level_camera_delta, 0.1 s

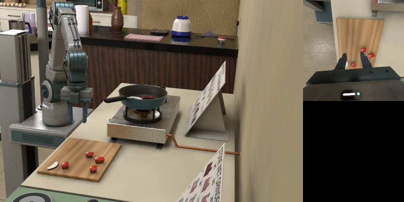R -255 566 1405, 0 100 0, 100 0 -7, 42. Base. Camera 719, 1 32 95, 100 -4 0

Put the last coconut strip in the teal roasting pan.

R474540448500516500500 B500500500
